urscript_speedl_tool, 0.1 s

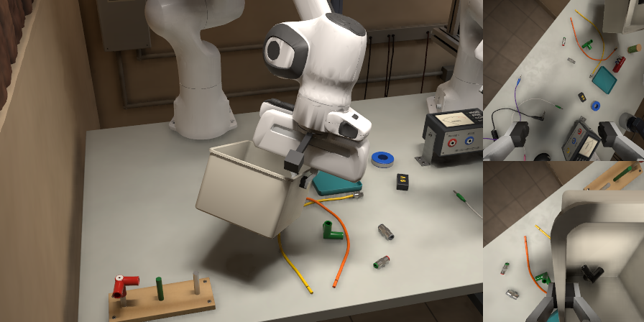R 98 569 813, -22 96 -16, -89 -14 43, 3. L 470 459 888, -43 90 -5, -71 -30 63, 80. Camera 759, -1 55 84, 100 1 0

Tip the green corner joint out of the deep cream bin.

speedl(in_tool([-0.006, 0.033, -0.045, 0.69, 0.12, 0.02]), a=5) # right
rq_move(255) # right
speedl(in_tool([0.001, 0.001, 0.001, 0.00, 0.00, 0.00]), a=5) # left
rq_move(0) # left
